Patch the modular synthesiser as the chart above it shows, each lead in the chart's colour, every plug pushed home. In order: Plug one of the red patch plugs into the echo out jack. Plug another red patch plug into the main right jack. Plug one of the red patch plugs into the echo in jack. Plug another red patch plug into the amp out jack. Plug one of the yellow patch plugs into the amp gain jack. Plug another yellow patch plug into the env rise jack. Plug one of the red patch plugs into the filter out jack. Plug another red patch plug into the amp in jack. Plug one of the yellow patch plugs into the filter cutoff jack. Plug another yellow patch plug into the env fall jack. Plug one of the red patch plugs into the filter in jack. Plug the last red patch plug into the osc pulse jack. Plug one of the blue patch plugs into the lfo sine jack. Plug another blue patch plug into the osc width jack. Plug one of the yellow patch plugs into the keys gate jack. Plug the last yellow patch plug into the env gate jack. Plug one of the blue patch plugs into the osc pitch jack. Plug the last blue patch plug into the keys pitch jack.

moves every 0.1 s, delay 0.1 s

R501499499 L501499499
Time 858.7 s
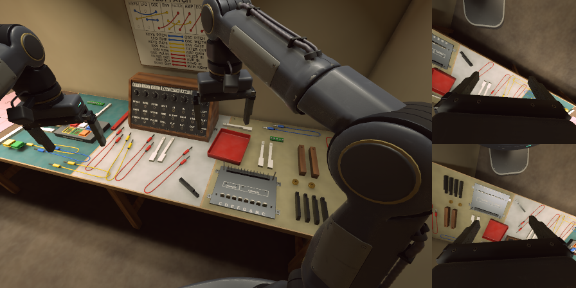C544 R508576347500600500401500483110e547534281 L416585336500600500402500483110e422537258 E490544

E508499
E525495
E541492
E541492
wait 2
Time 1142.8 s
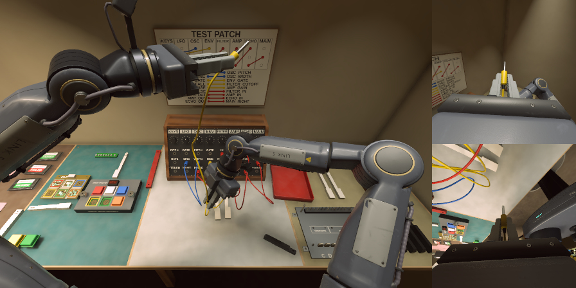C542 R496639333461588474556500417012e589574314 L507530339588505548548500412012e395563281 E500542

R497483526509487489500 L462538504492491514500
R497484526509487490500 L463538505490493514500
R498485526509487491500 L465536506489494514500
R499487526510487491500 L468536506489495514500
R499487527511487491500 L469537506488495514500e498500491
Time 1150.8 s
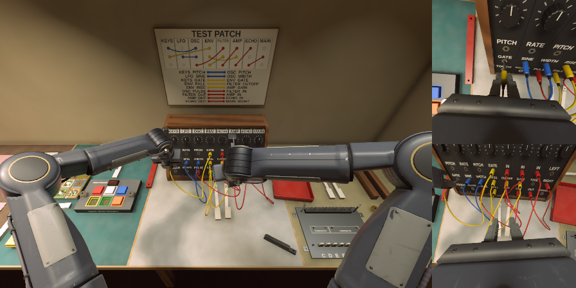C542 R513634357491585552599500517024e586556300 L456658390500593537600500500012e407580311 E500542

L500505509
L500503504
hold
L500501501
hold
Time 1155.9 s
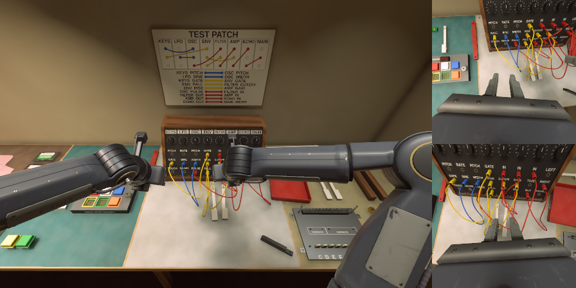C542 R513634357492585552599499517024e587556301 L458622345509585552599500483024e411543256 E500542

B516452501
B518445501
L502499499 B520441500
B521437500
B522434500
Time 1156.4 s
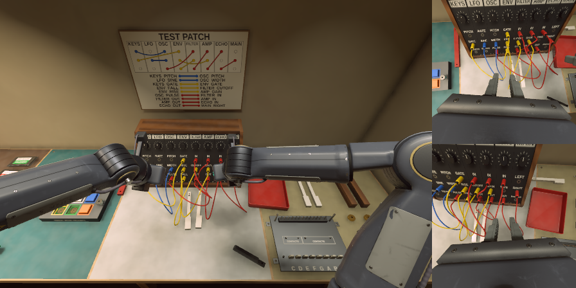C542 R513634357492585552599499517024e583556299 L458622345509585552599500483024e407543255 E500542

B522433501
B522435500
B521439500
B519444500
B517449501
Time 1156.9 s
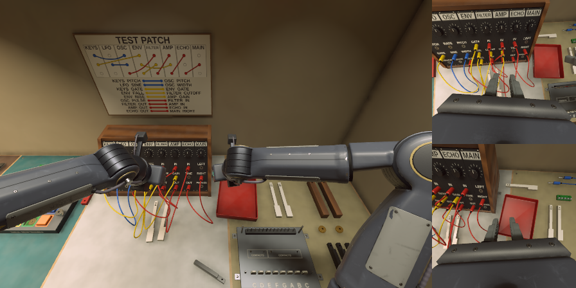C542 R512634357491585552599500517024e583556299 L458622345509585552599501483024e406543254 E500542

B514457500
B511467500
B508477500
B504488500
hold
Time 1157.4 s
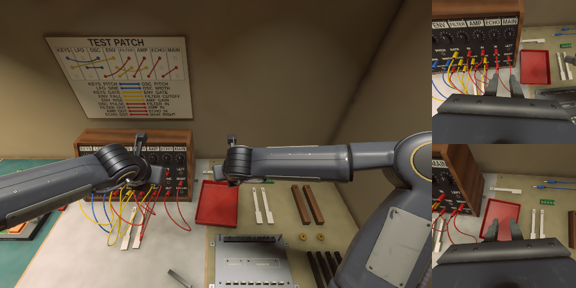C542 R512634357491585552599500517024e585556300 L457622345508585552599501483024e408543255 E500542

hold
hold
hold
hold
hold
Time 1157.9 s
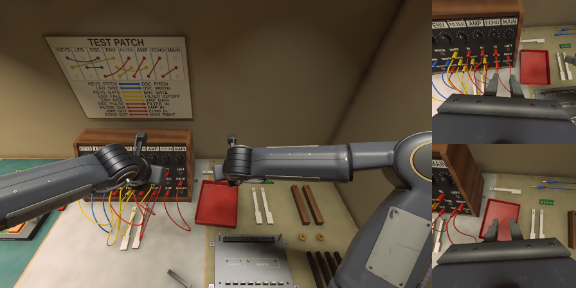C542 R513634357492585552599500517024e586556300 L458622345509585552599500483024e410543256 E500542

hold
R510502509502495500500
R521506521503489501500
R529508529503485501500
R531509530502482501500
R530509529501481500500
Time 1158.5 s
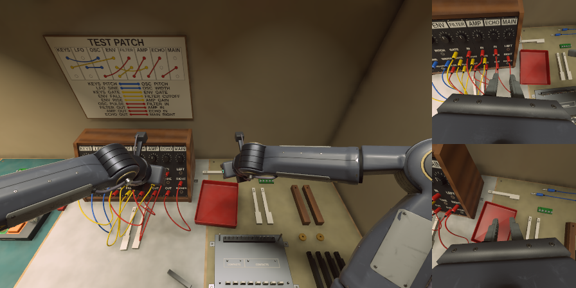C542 R519636364484584553596500529024e593559299 L458622345509585552599500483024e410543256 E500542

R528508527499481499500
R525507524497482498500
R523507521496482498500
R522507519496481498500
R522508519495481498500
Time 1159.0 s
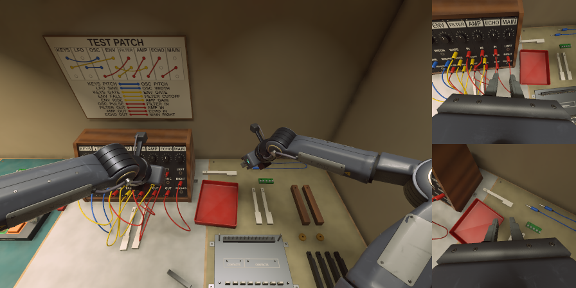C542 R533640378470586542581500559024e606573300 L458622345509585552599500483024e410543256 E500542

R523508519496481498500
R523509519496481499500
R526510520498481501500
R528512521500482504503
R532514520504486508500
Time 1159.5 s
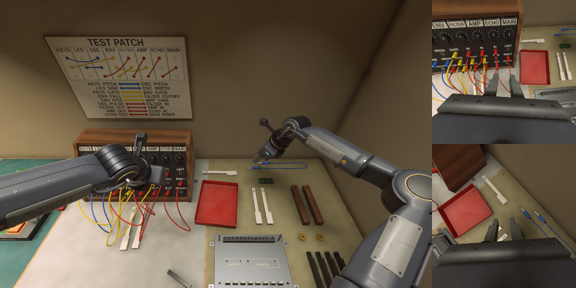C542 R546645389459588523557505582024e610591308 L458622345509585552599500483024e410543255 E500542

R534517519507490512504
R533518515510495514500
R530518511511498515500
R527522511512498515500
R522528512511497514503
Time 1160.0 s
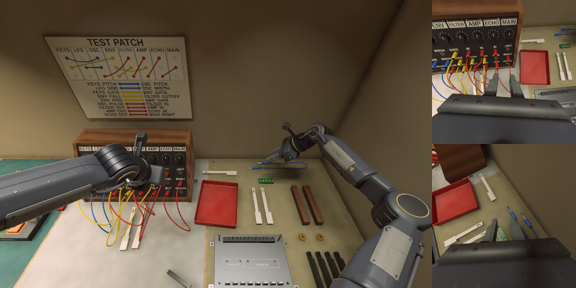C542 R562654398438575525542504591028e616611306 L458622345509585552599501483024e410543255 E500542

R507535514507495509500
R493539514503494505500
R481535512
R480526508
R486514504
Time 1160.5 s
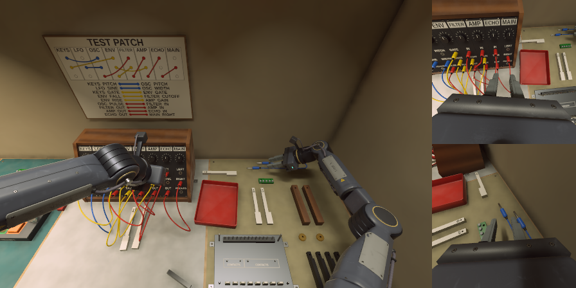C542 R565672405426561527535501594031e610630310 L458622345509585552599501483024e410543255 E500542

hold
hold
hold
R492504501500499500500
R484508503
R481511504500499499500
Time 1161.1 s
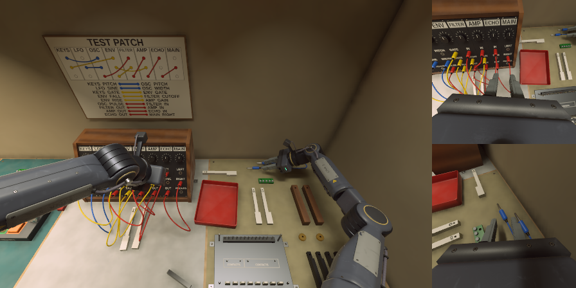C542 R560676406426561527534500594031e607632313 L458622345509585552599501483024e410543255 E500542

R484511503501499499500
R487511503
R490509503
R493505501
hold
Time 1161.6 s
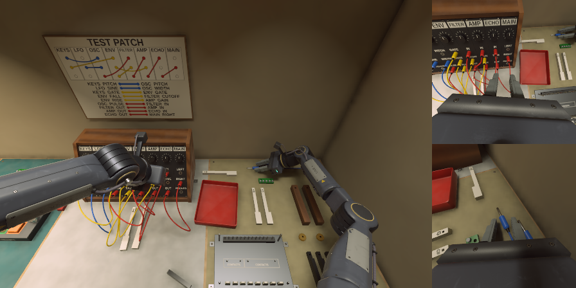C542 R553682409426562526533499594031e602635316 L458622345509585552599501483024e410543255 E500542

hold
R500499499500500500469
hold
hold
hold
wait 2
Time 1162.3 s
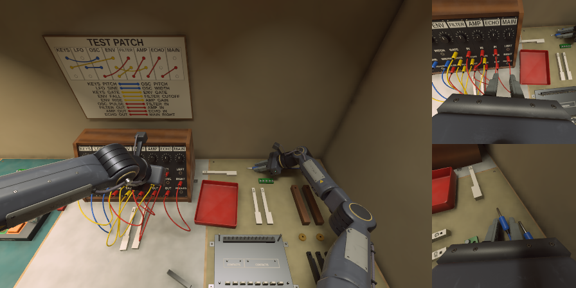C542 R552683409426562526533499594016e602636316 L458622345509585552599501483024e410543255 E500542

hold
hold
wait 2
R501483498
R502466497
R501453496501501501500
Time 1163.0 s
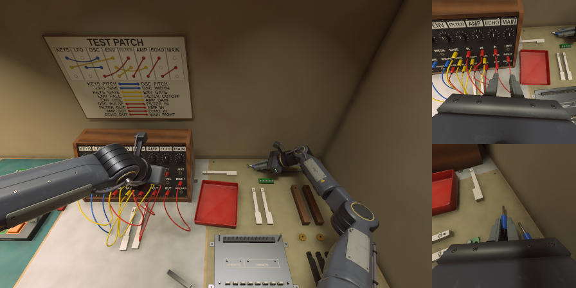C542 R552679408426562526533499594012e603635316 L458622345509585552599501483024e410543255 E500542

R498448495501501502500
R497445494501501501500
R496443494501502500500
R497444494502503498500
R497444493502503498500
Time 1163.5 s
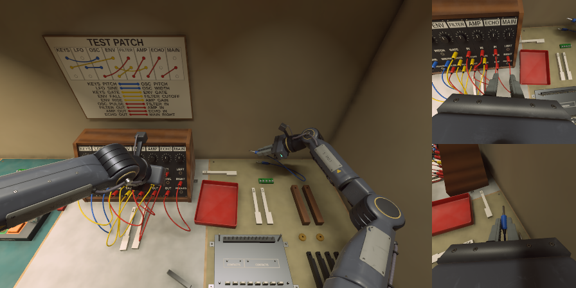C542 R551652406426561530536498593012e610621313 L458622345509585552599501483024e410543255 E500542

R496444491502502498500
R494444489502501498500
R492445488502501498500
R491445487502500498500
R490444486503499499500
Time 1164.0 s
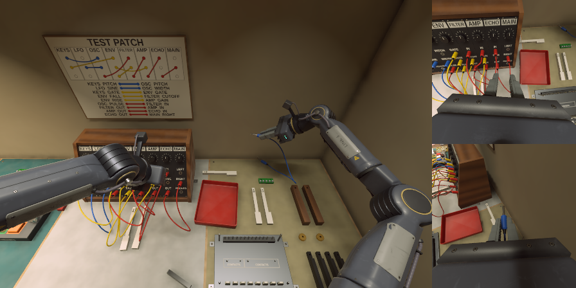C542 R549623402430563534539493592012e613604309 L458622345509585552599501483024e410543255 E500542

R490445486503499500500
R490443485503498502500
R491444486503497503500
R492444487503496504500
R492443487503496505500
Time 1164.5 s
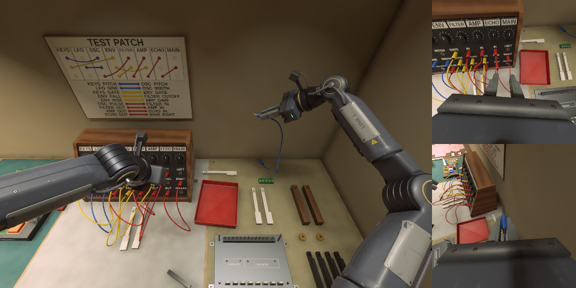C542 R544594395428560535536489593012e611590306 L458622345509585552599501483024e410543255 E500542

R493442488503496506500
R494446489502497506500 L500500498499499500500
R495459491501497505500 L503503498496496500500e497503514
R495473492501498504500 L507506498492492501500
R496482494501499503500 L510510498489488501500
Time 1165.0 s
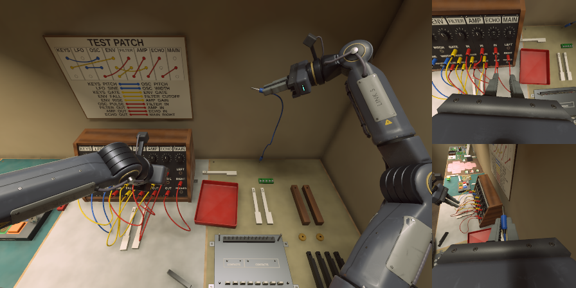C542 R541569390421551532531489594012e605581307 L459623345507587549599500487024e409544258 E500542

R497485495501499502500 L512512497488486501503
R498486496501499502500 L512512497487485500500
R499483497500500503500 L512511497487485500506
R500473497500499504500 L513511497486485499500
R500463497501499506500 L512511497487486498504
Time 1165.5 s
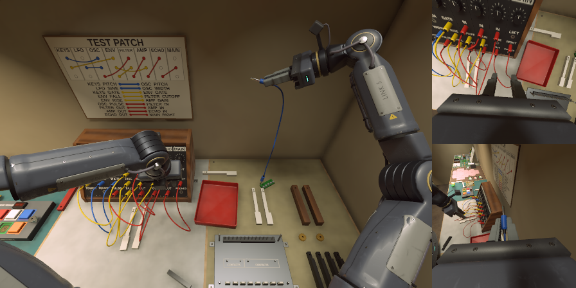C542 R540560388418547532531490595012e603578307 L465630344496596528599501513030e408550278 E500542

R496455494502499508500 L512512497487486497500
R492454490501500510500e485491505 L512512497487485496506
R487466485501500510500e499501500 L512511497488485495500
R483480481501501511500e516512496 L512512497488486495506
R482490479501502511500 L513512497488486494500
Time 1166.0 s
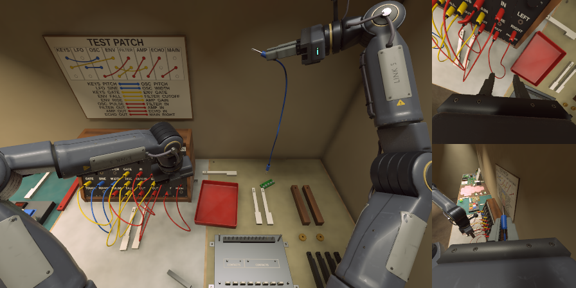C542 R536540384411533532531493595012e597574309 L471636343498600504592500538046e411557294 E500542

R482493478500502511500 L513512498488485494508
R479495476500502510500e520519493 L512511498489485493500
R475496472500503510500e517518496 L512512497489485492509
R468496467501503509500e516512491 L513512497489485491500
R463496461501502508500 L513512497490486491510
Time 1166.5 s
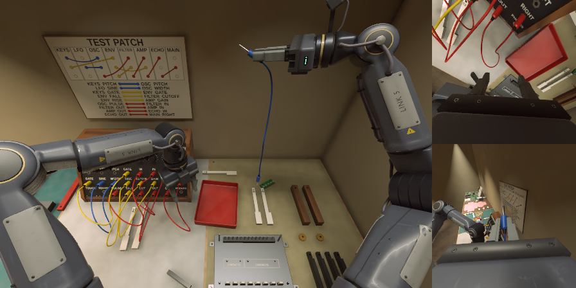C542 R525538372408516537537499593012e609582304 L478642342512598484579500561063e412564303 E500542

R460496457502501506500 L512511498491486491500
R460497457502500505500 L512511498491485490511
R463498462 L513511498491485490500e489520507
R467499467501500502500 L512511498492486489508
R473500473 L510510498494488490500
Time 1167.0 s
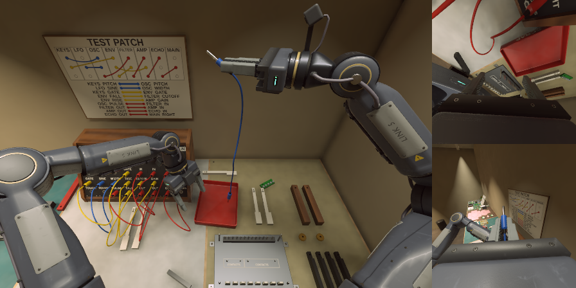C542 R505536352408507538539500592012e613579297 L485649342534590474560500580091e408573307 E500542

R476500475 L509508498495490492500e489516502
R479499478 L505504499497494496500e493512502
R480499479 L502501499
R482500481
R487500485
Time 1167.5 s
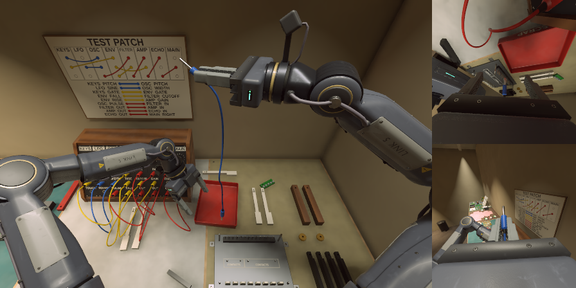C542 R493536340408506539539500592012e611570291 L488651341546585473550500587092e404579308 E500542

R492499491
hold
hold
hold
hold
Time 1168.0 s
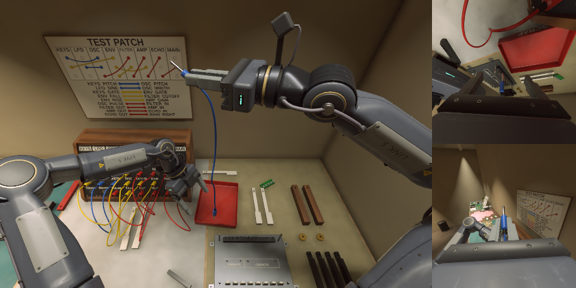C542 R491536338408506539539500592012e610566289 L488651341546585473550500586092e404579308 E500542

hold
R500500498
L499500499
hold
hold
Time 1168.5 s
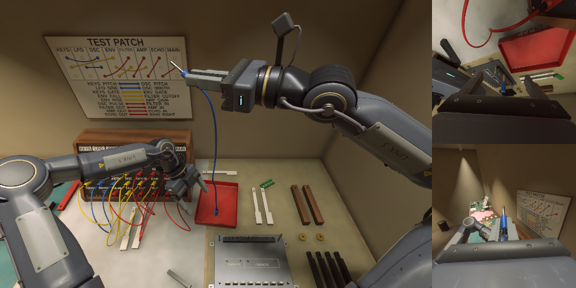C542 R491536338408506539539500592012e610566289 L488652341546585473550500586092e404579308 E500542

hold
hold
hold
hold
hold
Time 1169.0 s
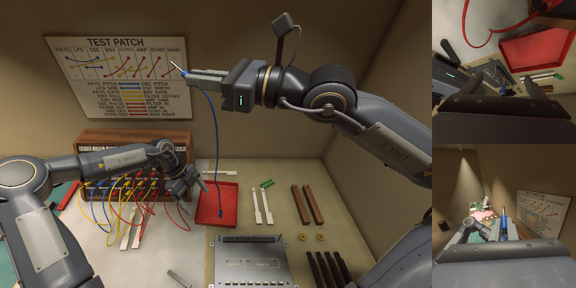C542 R491536338408506539539499592012e610566289 L488652341546585473550500586092e404579308 E500542

hold
hold
hold
hold
hold
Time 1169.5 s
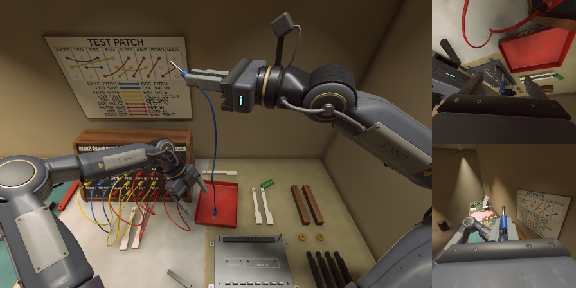C542 R491536338408506539539500592012e610566289 L488652341546585473550500586092e404579308 E500542

hold
hold
hold
hold
hold
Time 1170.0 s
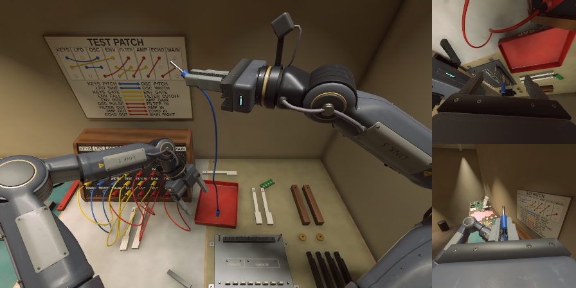C542 R491536338408506539539499592012e610566289 L488652341546585473550500586092e404579308 E500542

hold
L512500492
L525501484
R500499498 L534501479
L534502479500500500479
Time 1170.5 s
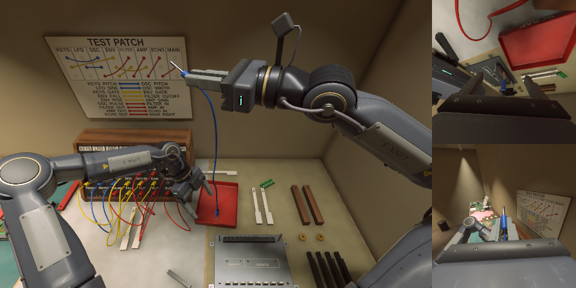C542 R491536338408506539539500592012e610566289 L494652337545585473550500586092e406579309 E500542

L527501484
L519500488500500499460
L512499492500500499460
L510499493500500500460
L509500493500500500460
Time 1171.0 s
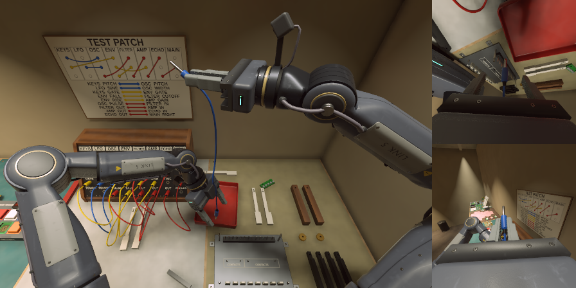C542 R490536338408506539539499592012e610566288 L506653331546585473550500586074e412577313 E500542

L508500494501500500460
L506499495501500500463
L504499497500500500500
L502499498
hold
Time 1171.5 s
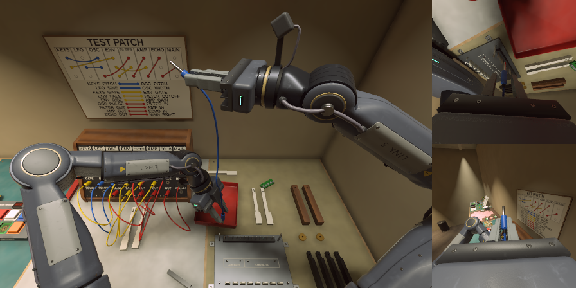C542 R490536338408506539539499592012e610566289 L509653329546585473550500586025e415576314 E500542

L500499499
hold
hold
hold
hold
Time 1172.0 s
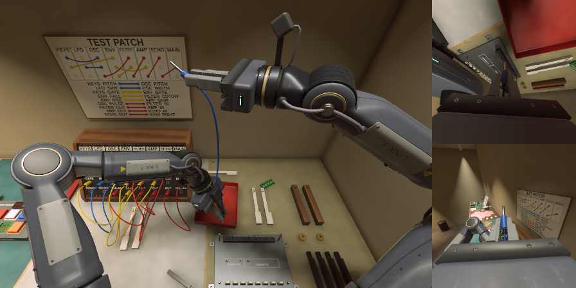C542 R490536338408506539539500592012e610566288 L509653329546585473550500586015e415576314 E500542

hold
hold
hold
hold
hold
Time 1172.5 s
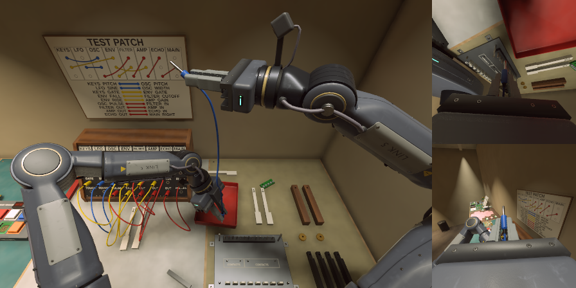C542 R490536338408506539539500592012e610566288 L509653329546585473550500586015e415576314 E500542

hold
hold
hold
hold
hold
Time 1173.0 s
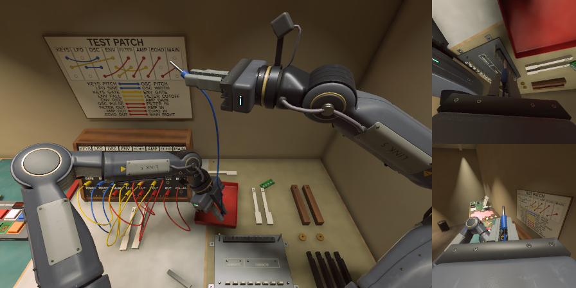C542 R490536338408506539539500592012e610566288 L509653329546585473550500586015e415576314 E500542

hold
hold
hold
hold
L500500499500500500484
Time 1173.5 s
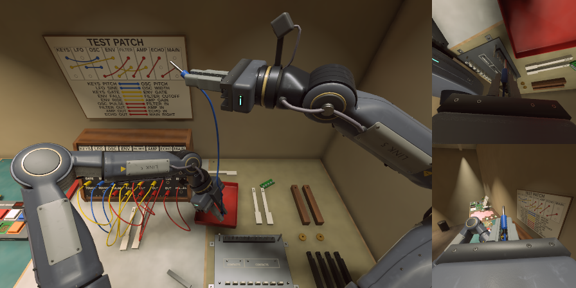C542 R490536338408506539539500592012e610566288 L509653329546585473550500586015e415576314 E500542

hold
hold
hold
hold
hold
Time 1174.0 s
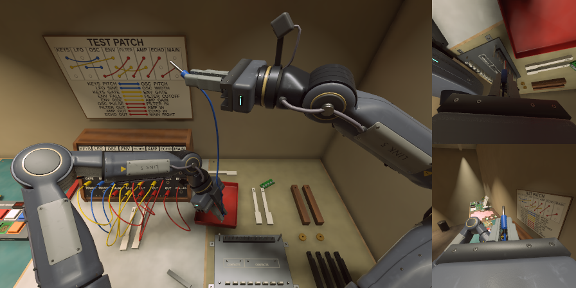C542 R490536338408506539539500592012e610566288 L509653329546585473550500586012e415576314 E500542

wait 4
R510511500498504497500 L493493498502504503500
R520522502496508492500e511494475 L485486497505509507500
R527528502494509488500e511494472 L476479496506513509500
R526529502492507486500e507496479 L469475497505515508500
R523527503490504484500 L464473499503517505500
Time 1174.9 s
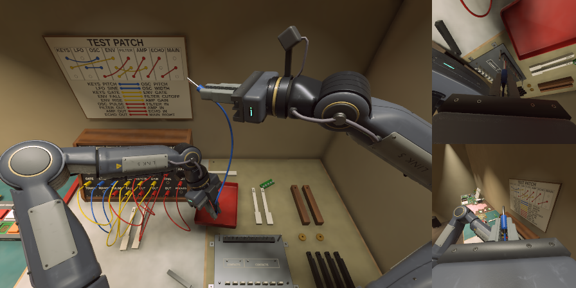C542 R499546339414519547548500588012e613565281 L502647328534590473562500579012e415571311 E500542

R519522502489502484500 L464473500501519503500
R517520502489501484500 L469478501501520502500
R516520501489502483500 L475482501502520501500e493502497
R516520501489503484500 L480486502505519501500
R517521501489504484500 L481488502507518502500
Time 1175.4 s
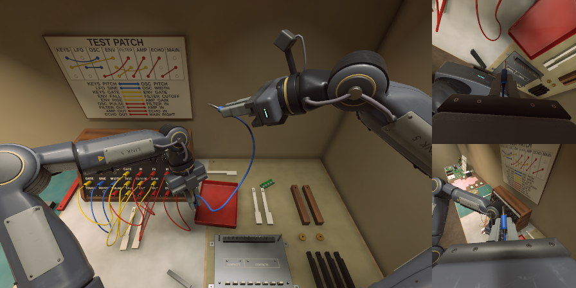C542 R509558340426552543552503586012e612562278 L486635329520593468585500553012e410568305 E500542

R517522501490507485500 L484489503509516502500
R518523501491510486500 L485489503511516503500
R518524501493513488500 L485490504513515503500
R519526501495515490500 L485491504514513503500
R519526501496517493500e492486475 L485492505515511504500
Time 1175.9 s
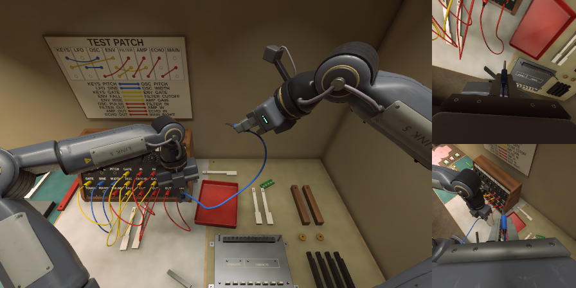C542 R517569342446573542564503577012e607555273 L479630331509598480596497528012e408564299 E500542

R519526501498519494500e492487474 L486492505517510504500
R519528500500520496500e495490476 L487492505518508504500
R520531500501519498500e499495479 L487492505518507503500
R523537501503517500500 L488493506518507503500
R527544502504516501500 L487494507519507503500e494488468
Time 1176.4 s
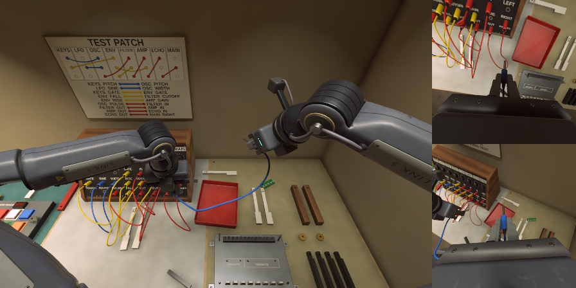C542 R529585343471578555587498549012e605549261 L471626334501599512600498510012e406556286 E500542

R529547501502513502500 L486493509519507502500
R528548500500511502500 L485493510518508501500
R526548500495511500500e496495492 L483493513516510500500
R524546500491511498500e482484496 L482494514515511499500
R519539500490511497500e475481502 L483494514513511499500
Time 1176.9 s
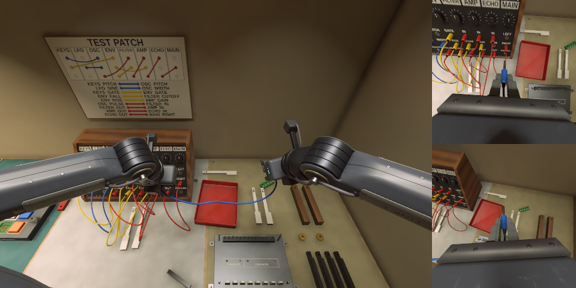C542 R543611344483579559596500528012e608552255 L463623341503590543600500494012e403550269 E500542

R514530499492509498500e477484505 L486495511509510499500
R509517499495506499500 L492497507505506499500
hold
hold
hold
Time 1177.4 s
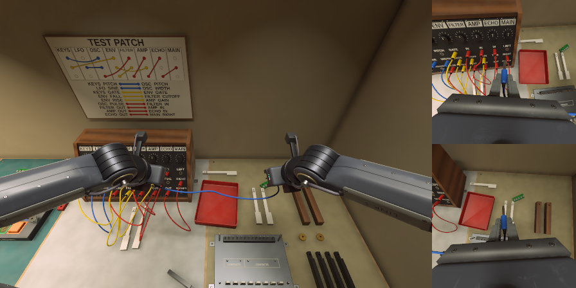C542 R548622344491585552599500517012e599545256 L458621345510585552598500482012e397554262 E500542

hold
B500502500
B498509500
B495520500
B492533499
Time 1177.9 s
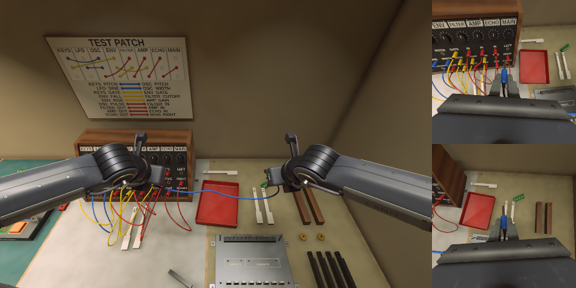C542 R548622344491585552599500517012e599545256 L458621345509585552598500482012e396554262 E500542

B490544499
B488552499
B486559500
B485562499
B484565499
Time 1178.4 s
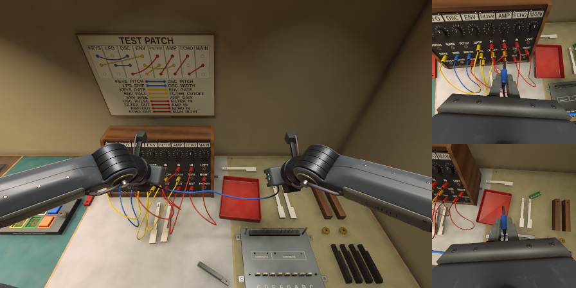C542 R548622344491585552599500517012e602545256 L458621345509585552598500482012e400554263 E500542

B484565499
B485562500
B487558500
B489549499
B490540499
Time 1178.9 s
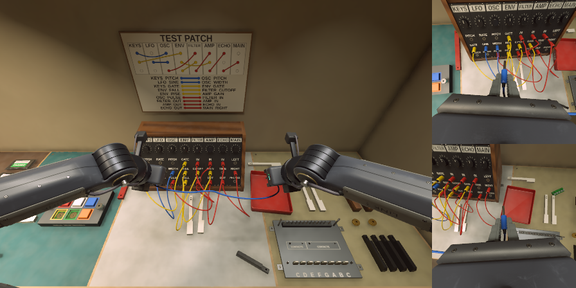C542 R549621344491585552599500517012e603545257 L458621345510585552598499482012e400554263 E500542

B493530499
B496518500
hold
hold
hold
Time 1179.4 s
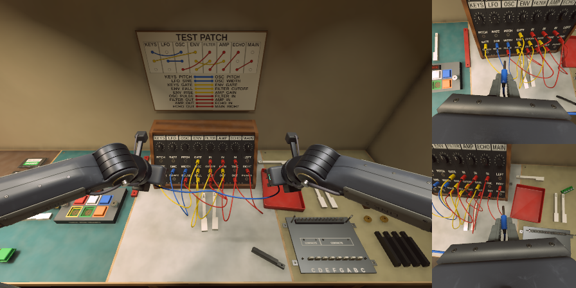C542 R549621344491585552599500517012e600545256 L459621345510585552598499482012e398554262 E500542

hold
hold
R485499499e493496509 L493506512499498500500
R470500500e495499524 L488512525498496500500
R458500501e502508541 L483516535498495500500
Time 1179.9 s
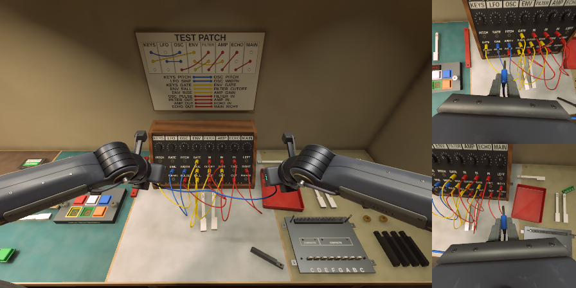C542 R544622344491585552599500517012e598545258 L456623348508585551599500485012e397554264 E500542

R456501501e505517552 L482517536498494500500
R452500500e495515556 L481518538497494501500
R448500500e482511555 L479520541497493501500
R444499500e472509554 L479525541498493501500
R444500500e466510550 L481531534498494500500
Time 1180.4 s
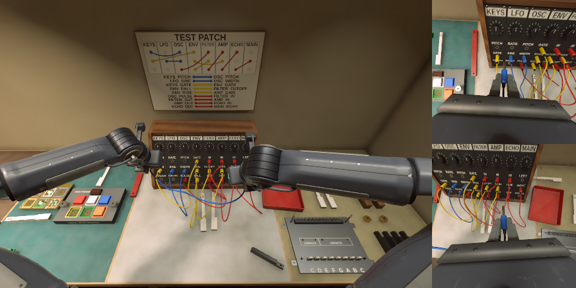C542 R520622345491585552599500517012e596550282 L446633369502588547600500496012e395563282 E500542

R449499499 L487533526499496500500
R457499499500499501500 L494531520
R472499499 L500521512
R488499499 L502509504500500500500
L501501500
